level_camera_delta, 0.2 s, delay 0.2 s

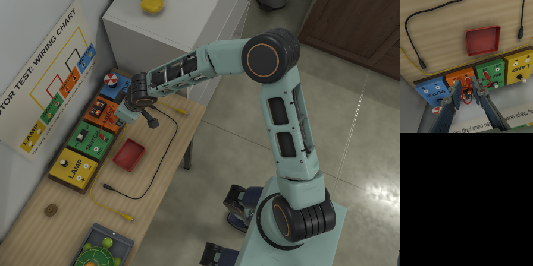R -202 1023 441, -36 93 11, -41 -5 -91, 25. Base. Camera 1140, 5 93 36, 100 -5 0

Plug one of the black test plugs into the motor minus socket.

R511489494499500500500 B500500500
